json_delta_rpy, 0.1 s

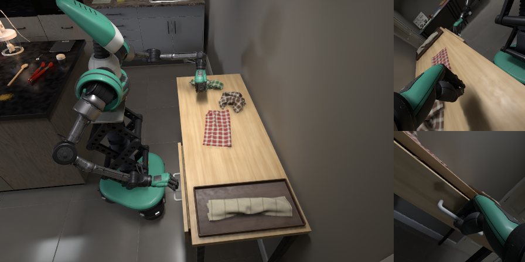R 321 -433 773, 57 -1 -82, 82 0 57, 3, tips 15 37 124, 20 55 127, 4 55 126, -12 57 122, -28 53 110. L 522 161 949, -1 0 -100, 18 98 0, 0, tips 14 -42 123, 22 -51 126, 4 -50 125, -12 -51 122, -28 -53 109. Base. Camera 354 -1139 1863, 9 71 -70, 99 -12 0

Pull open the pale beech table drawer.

{"right": {"position": {"x": -7.9, "y": -0.4, "z": 0.0}, "grip": 0.00}}
